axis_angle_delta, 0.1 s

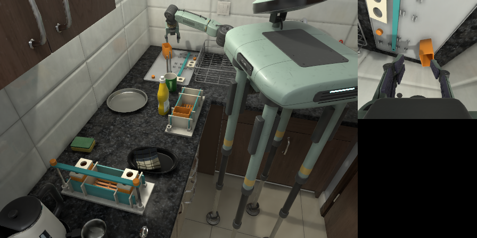R 935 251 169, 45 -10 -89, 12 99 -5, 63. Base. Camera -719 579 907, 74 -17 -65, -22 -98 0

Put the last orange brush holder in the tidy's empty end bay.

position: 4.8 2.1 -1.5; rotation: -0.10 -0.46 0.88 8.5
base: 0.0 0.0 0.0
